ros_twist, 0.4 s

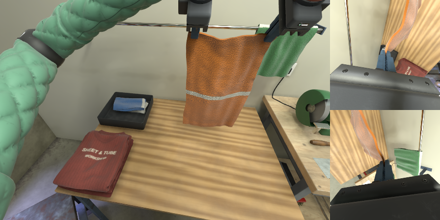R 578 -282 1414, 62 -9 -78, 78 -11 62, 3. L 606 -87 1414, 61 -9 -79, -78 11 -61, 3. Base. Head 0 41. Camera 147 -4 1532, 75 0 -66, 0 -100 0

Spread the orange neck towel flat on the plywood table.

right_twist: {linear: {x: 0.056, y: 0.019, z: -0.026}, angular: {x: -0.02, y: -0.04, z: -0.02}}
right_gripper: {position: 0.000}
left_twist: {linear: {x: 0.059, y: 0.034, z: -0.026}, angular: {x: -0.02, y: -0.06, z: 0.00}}
left_gripper: {position: 0.000}
cmd_vel: {linear: {x: 0.000, y: 0.000}, angular: {z: 0.000}}
head: {pan: 0.00, tilt: 0.00}
